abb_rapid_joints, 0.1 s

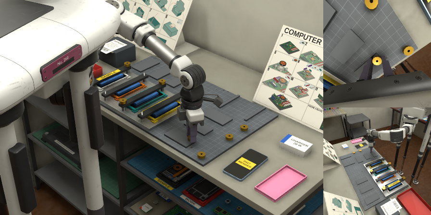R joints -20 103 104 128 88 71 -60, 522 -253 887, 0 0 -100, -72 -70 0, 25. Torso joints 671. Base. Camera -774 -891 1929, 73 42 -54, 49 -87 -2
MoveAbsJ [-19.6,102.8,103.6,127.6,87.8,71.4,-60.2], vmax, fine, tool0;
g_MoveTo 25.0;
Set_torso [671.2];
Set_base [0.0,0.0,0.0];

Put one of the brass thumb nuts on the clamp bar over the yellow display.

MoveAbsJ [-19.9,103.3,102.6,127.8,86.8,71.8,-60.0], vmax, fine, tool0;
g_MoveTo 18.0;
Set_base [0.2,0.0,0.0];
